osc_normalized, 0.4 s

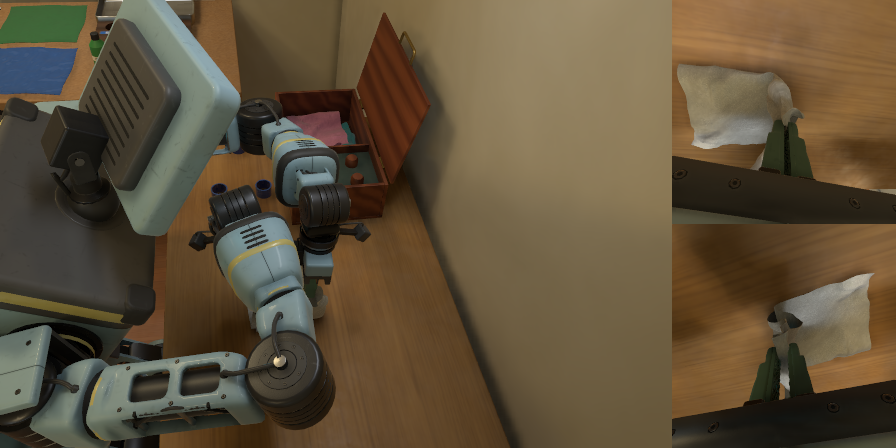R 376 -18 128, 14 -6 -99, 6 100 -6, 11. L 471 -25 121, -10 -12 -99, -7 -99 13, 3. Base. Camera 356 -593 959, 17 65 -74, 98 -18 7

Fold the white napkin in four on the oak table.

[0.011, 0.254, -0.095, -0.068, -0.002, -0.003, 0.86, 0.019, 0.226, -0.088, -0.076, 0.011, -0.001, 0.94, 0.000, 0.000, 0.000]
